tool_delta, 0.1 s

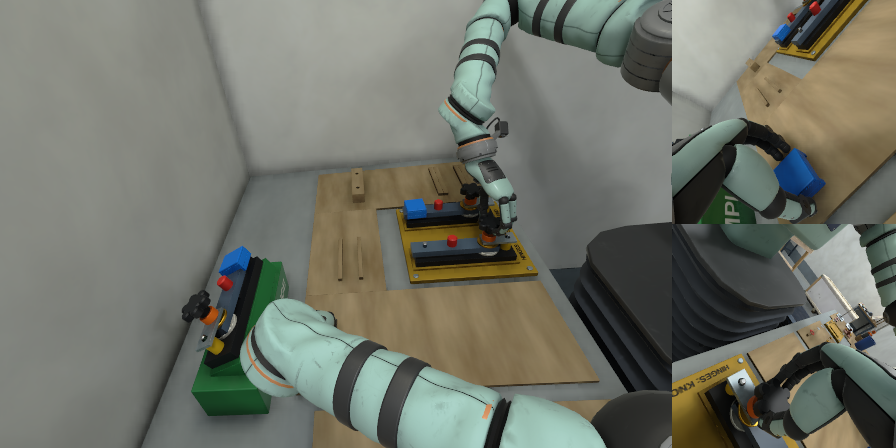R 233 414 510, 1 100 0, 26 0 -97, 33, tips 12 15 104, 19 60 105, 5 61 105. L -67 478 304, -1 100 0, -4 0 -100, 53, tips 13 -6 105, 20 -72 105, 5 -72 105. Base. Camera 501, -7 60 79, 99 11 0

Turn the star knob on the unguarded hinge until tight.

R502501500499499509485t504523494i499491498m500489496 L500500500500500500501t499500499i500500500m500500500 B500500500
